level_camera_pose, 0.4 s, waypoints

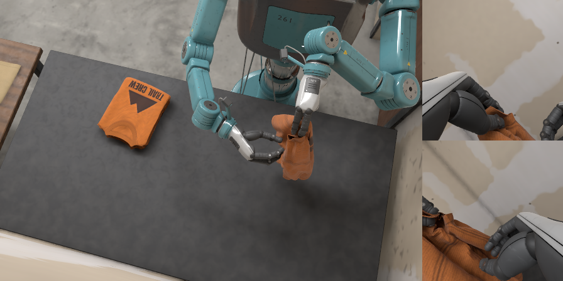R 163 1136 353, 99 9 5, 5 0 -100, 15, tips 15 33 124, 21 62 125, 4 63 125. L 194 1017 359, -13 82 -56, 16 58 80, 0, tips 13 -36 125, 22 -50 126, 4 -50 127. Base. Camera 1528, -2 95 31, 100 2 0
R541784338599509505505500400015t500500500i500500500m500500500 L548754340487582444516558580000t500500500i500500500m500500500 B500500500

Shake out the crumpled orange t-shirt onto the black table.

R547784338599509505505500400018t500498501i500501500m500501500 L549754340t507458478i497525486m501516491
